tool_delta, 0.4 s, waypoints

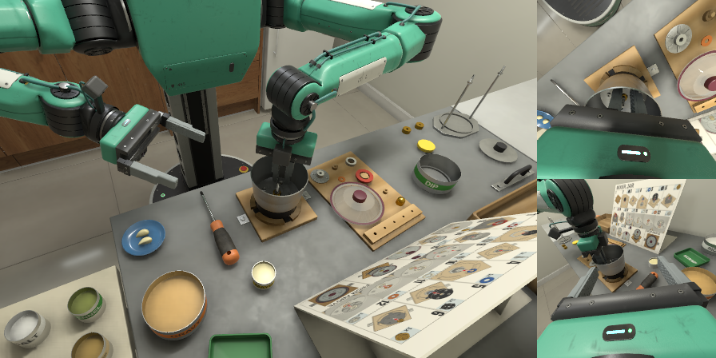R -126 368 381, 94 26 -23, -23 0 -97, 110. L 57 477 444, 0 100 0, 96 0 -26, 15. Base. Camera 550, 4 74 67, 100 -6 0

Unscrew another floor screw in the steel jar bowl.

R500501500500500501500 L499500500500501605500 B500500500
